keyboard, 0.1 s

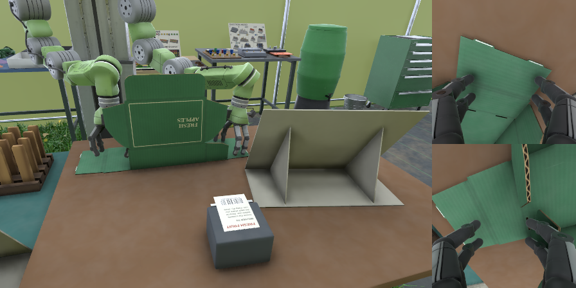R -319 441 792, 0 99 -12, 100 0 -3, 78, tips 19 -48 147, 18 46 147, -18 47 147, -18 -48 146. L 64 465 909, -18 98 -12, 56 0 -83, 105, tips 19 61 147, 18 -60 146, -18 -61 147, -18 60 147. Base. Camera 486, 2 45 89, 100 -3 0

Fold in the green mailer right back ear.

R> d10 f2 q3 L> x15
